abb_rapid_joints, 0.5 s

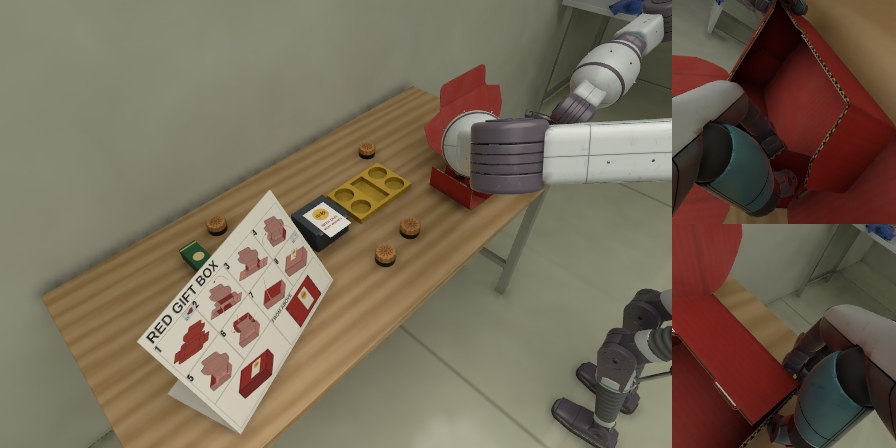R joints 97 31 -108 118 49 -107 162, 575 -97 843, 12 6 -99, 37 -93 -1, 36, tips 19 32 153, 29 91 155, 6 86 154. L joints 107 45 -120 101 86 -16 -41, 698 107 822, 39 0 -92, -3 100 -1, 0, tips 23 -53 150, 28 -71 154, 7 -67 151. Torso joints 497. Base. Camera 188 1099 1697, 52 -46 -72, -69 -72 -4
T_ROB_R: MoveAbsJ [97.0,31.4,-107.8,117.8,48.5,-106.5,162.2], vmax, fine, tool0;
T_ROB_R: g_MoveTo 35.7;
T_ROB_R: Set_thumb [19.1,32.2,152.6];
T_ROB_R: Set_index [28.8,91.1,155.2];
T_ROB_R: Set_middle [6.0,85.5,154.1];
T_ROB_L: MoveAbsJ [107.1,45.2,-119.8,101.3,85.6,-16.0,-41.3], vmax, fine, tool0;
T_ROB_L: g_MoveTo 0.0;
T_ROB_L: Set_thumb [23.5,-53.0,149.8];
T_ROB_L: Set_index [27.8,-71.1,153.6];
T_ROB_L: Set_middle [6.6,-66.8,151.2];
Set_torso [497.5];
Set_base [0.0,0.0,0.0];

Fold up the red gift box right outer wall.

T_ROB_R: MoveAbsJ [97.5,37.8,-104.2,119.1,51.6,-93.2,153.3], vmax, fine, tool0;
T_ROB_R: g_MoveTo 50.4;
T_ROB_R: Set_thumb [22.8,20.3,153.0];
T_ROB_R: Set_index [30.4,89.5,154.3];
T_ROB_R: Set_middle [6.0,92.8,154.5];
T_ROB_L: MoveAbsJ [106.5,44.6,-120.0,100.3,87.3,-16.1,-43.3], vmax, fine, tool0;
T_ROB_L: Set_thumb [25.1,-76.6,139.0];
T_ROB_L: Set_index [28.9,-50.3,144.8];
T_ROB_L: Set_middle [6.8,-62.3,149.3];
Set_torso [495.8];
